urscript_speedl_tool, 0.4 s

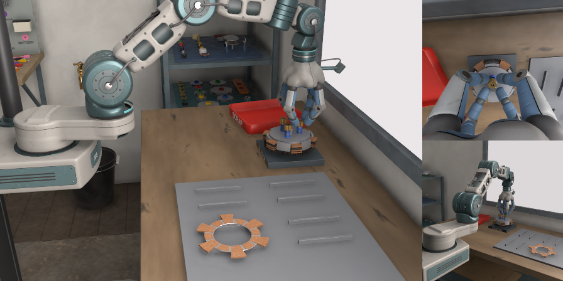R 231 471 1198, 0 100 0, -66 0 -75, 27, tips 0 -23 158, 23 0 157, 0 23 157, -23 0 157. Base. Camera 582, -1 41 91, 100 2 0

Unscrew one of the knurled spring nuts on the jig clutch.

speedl(in_tool([0.001, 0.000, 0.008, 0.00, 0.00, -0.02]), a=5)
rq_move(215)
set_thumb([0.000, 0.007, 0.002])
set_index([-0.006, 0.000, 0.001])
set_middle([0.000, -0.007, 0.000])
set_ring([0.007, 0.000, 0.001])
set_base([0.000, 0.000, 0.000])
